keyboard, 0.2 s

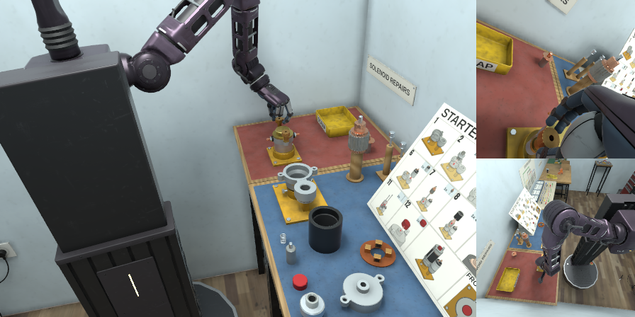R 74 530 987, 1 100 0, 86 -1 -50, 25, tips 13 19 105, 20 57 105, 5 57 105, -8 36 47, -18 35 43. Base. Camera 645, -6 56 83, 99 11 0

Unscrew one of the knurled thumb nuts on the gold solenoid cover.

> e26 x1
